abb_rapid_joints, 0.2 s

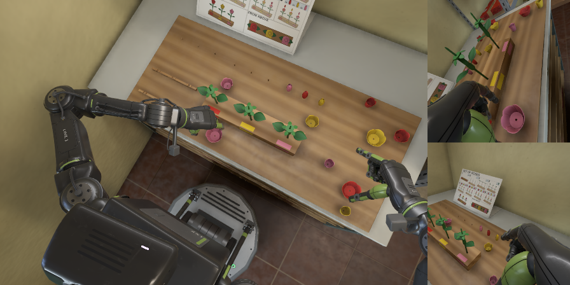R joints 82 88 -66 107 122 -62 9, 419 -318 277, -9 53 -85, 95 30 8, 72, tips 15 -12 123, 16 105 124, 6 44 74, -10 40 66, -22 39 60. L joints 68 57 -79 131 60 -59 28, 377 109 82, 0 0 -100, -64 77 0, 50, tips 15 -3 124, 15 -91 125, 7 -44 74, -10 -40 66, -22 -39 60. Torso joints 381. Base. Camera 231 -142 1017, 12 22 -97, 49 -86 -14
T_ROB_R: MoveAbsJ [82.5,88.1,-65.5,106.7,121.7,-62.2,8.7], vmax, fine, tool0;
T_ROB_R: g_MoveTo 71.8;
T_ROB_R: Set_thumb [15.1,-12.3,123.0];
T_ROB_R: Set_index [15.6,105.5,123.8];
T_ROB_R: Set_middle [5.9,43.6,74.3];
T_ROB_R: Set_ring [-10.2,40.5,65.9];
T_ROB_R: Set_little [-21.6,39.1,59.8];
T_ROB_L: MoveAbsJ [68.0,56.9,-78.9,131.5,60.2,-58.5,27.5], vmax, fine, tool0;
T_ROB_L: g_MoveTo 49.6;
T_ROB_L: Set_thumb [15.2,-2.8,124.0];
T_ROB_L: Set_index [15.2,-90.9,125.2];
T_ROB_L: Set_middle [6.5,-43.8,73.9];
T_ROB_L: Set_ring [-9.6,-40.2,65.7];
T_ROB_L: Set_little [-21.5,-38.8,59.5];
Set_torso [380.5];
Set_base [0.0,0.0,0.0];

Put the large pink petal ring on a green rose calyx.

T_ROB_R: MoveAbsJ [82.4,88.2,-65.6,106.7,121.7,-62.1,8.6], vmax, fine, tool0;
T_ROB_R: g_MoveTo 71.7;
T_ROB_R: Set_thumb [14.9,-12.0,123.1];
T_ROB_R: Set_index [15.8,105.6,124.2];
T_ROB_R: Set_middle [5.9,43.6,74.2];
T_ROB_R: Set_ring [-10.2,39.8,66.0];
T_ROB_R: Set_little [-20.8,38.7,59.4];
T_ROB_L: MoveAbsJ [66.8,56.8,-80.0,131.0,58.1,-57.3,27.8], vmax, fine, tool0;
T_ROB_L: g_MoveTo 49.5;
T_ROB_L: Set_thumb [15.2,-2.7,124.0];
T_ROB_L: Set_index [15.2,-91.1,125.2];
T_ROB_L: Set_middle [6.5,-43.5,73.5];
T_ROB_L: Set_ring [-9.7,-40.2,65.7];
T_ROB_L: Set_little [-21.3,-38.8,59.6];
Set_base [-0.1,0.2,0.0];
